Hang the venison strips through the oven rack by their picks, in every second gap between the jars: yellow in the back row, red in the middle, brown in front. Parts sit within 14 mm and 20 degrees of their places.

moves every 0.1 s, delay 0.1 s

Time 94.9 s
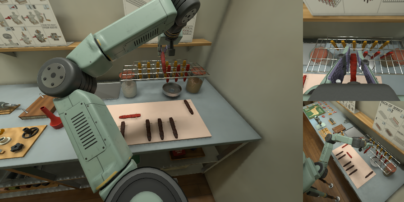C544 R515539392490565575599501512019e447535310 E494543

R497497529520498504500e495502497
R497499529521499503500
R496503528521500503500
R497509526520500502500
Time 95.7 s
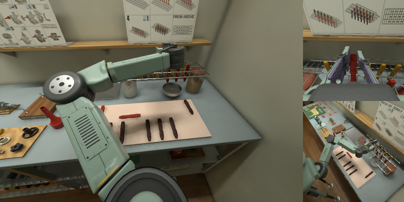C544 R514549409484519597599501516019e442545312 E494543

R502536486501500500500
R502530488
R501521493
R500513496
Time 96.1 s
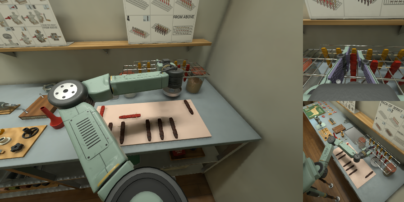C544 R515563403484517597599501516019e439552313 E494543

R500507499
R500502500
R500500500
hold
R500500500500500500518
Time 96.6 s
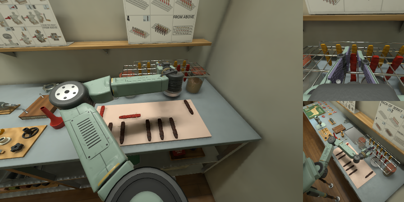C544 R514566402484517597599501516019e439554313 E494543

hold
hold
hold
hold
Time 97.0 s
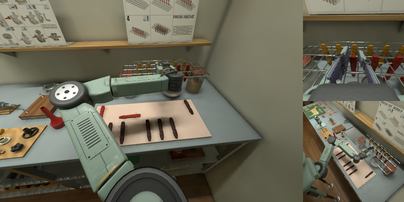C544 R514566402484517597599501516031e439554313 E494543

hold
R500499498499500499500
R500493487496500496500
R499486474493498490500
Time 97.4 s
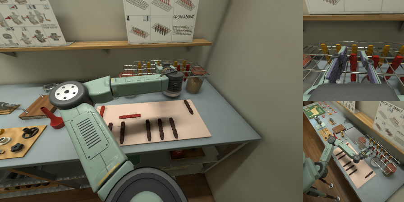C544 R514566402484518597599500516037e439554313 E494543

R496481460490493476500e493507496
R493481451488488462500e493513498
R489485450489483454500e491495488
R487489453490478453500e489480480
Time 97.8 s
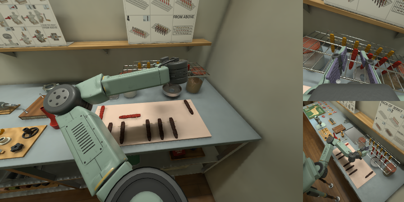C544 R513558386485536592592470526037e435555310 E494543

R487494457490474454500e490476477
R487498461490471454500e490481478
R488501465490469457500e490485479
R488504468490467459500e491486478
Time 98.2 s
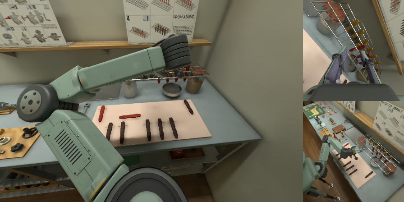C544 R507555367488559580538429559037e431547301 E494543

R488508470489464460500e491490479
R488511473489462462500e491498485
R488514476489459465500e492495483
R488516479489458468500e492490477
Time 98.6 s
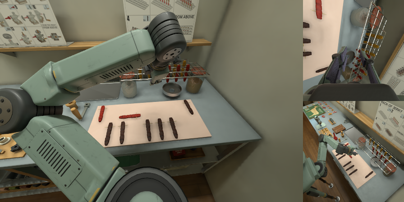C544 R502558354491577563461439569037e426544293 E494543

R488518482489456470500e492494479
R489519485490455473500
R489521488490454475500
R489521490490453477500
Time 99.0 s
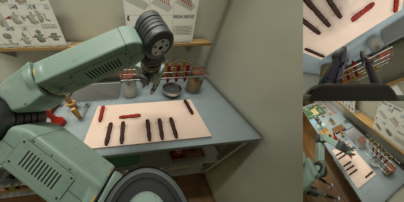C544 R497566346493589544407478530037e423541284 E494543

R490522493490452480500e496503494
R490524495490451483500e497503497
R490525497490451486500e498498494
R490526498490450488500e500493492
